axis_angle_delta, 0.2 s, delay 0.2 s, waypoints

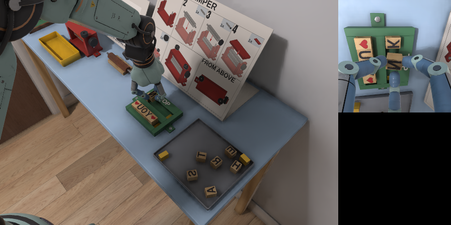R 490 132 63, 13 0 -99, 87 -49 11, 24, tips 0 -22 146, 18 12 147, -14 8 145. Base. Camera 158 -330 687, 40 47 -79, 74 -67 -3

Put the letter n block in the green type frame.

position: 0.0 0.0 -0.1; rotation: 0.60 -0.16 0.78 0.6; gripper: 0.9; thumb: 0.0 0.3 -0.1; index: -0.3 -0.6 -0.2; middle: 0.0 0.0 0.0
base: 0.0 0.0 0.0
